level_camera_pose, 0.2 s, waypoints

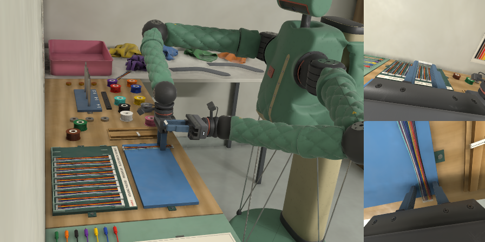R -15 741 1592, 1 100 0, -26 0 97, 42. L 7 586 1415, -96 -7 -27, -27 1 96, 32. Base. Camera 1545, 3 37 93, 100 -9 0
R496685648501600500474500597042 L502647604404493473473501596032 B500500500

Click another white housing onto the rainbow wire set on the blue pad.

R496684648500600500474500597042 L502647604404493473473501596000
